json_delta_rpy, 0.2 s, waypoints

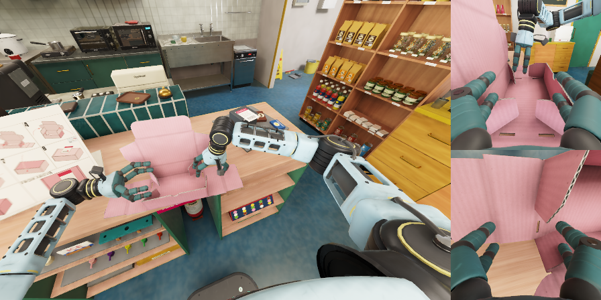R 502 -95 900, 18 19 -96, 4 98 20, 86, tips 19 -51 131, 19 51 131, -19 59 129, -19 -51 131. L 497 128 951, -8 -100 -5, -100 8 0, 86, tips 19 51 132, 19 -51 131, -19 -52 130, -19 51 131. Base. Head -20 45. Camera 128 -26 1386, 66 -24 -71, -34 -94 0

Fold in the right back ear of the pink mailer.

{"right": {"position": {"x": -19.6, "y": -31.2, "z": 36.0}, "rotation": {"roll": 0.7, "pitch": 8.0, "yaw": 0.0}, "grip": 0.78, "thumb": {"thumb_x": 0.0, "thumb_y": 0.7, "thumb_z": -0.1}, "index": {"index_x": 0.0, "index_y": 0.4, "index_z": -0.2}, "middle": {"middle_x": 0.0, "middle_y": -3.3, "middle_z": 1.1}, "ring": {"ring_x": 0.0, "ring_y": -0.5, "ring_z": -0.1}}, "left": {"position": {"x": 0.3, "y": -1.4, "z": -4.5}, "rotation": {"roll": 0.2, "pitch": 1.2, "yaw": 0.1}, "thumb": {"thumb_x": 0.1, "thumb_y": 0.2, "thumb_z": 0.0}, "index": {"index_x": 0.0, "index_y": 0.1, "index_z": -0.1}, "middle": {"middle_x": 0.0, "middle_y": 2.1, "middle_z": 1.0}, "ring": {"ring_x": 0.0, "ring_y": -2.1, "ring_z": 0.5}}, "base": {"forward": -0.1, "left": 0.5, "turn_left": 0.0}, "head": {"pan": 0.7, "tilt": -0.1}}
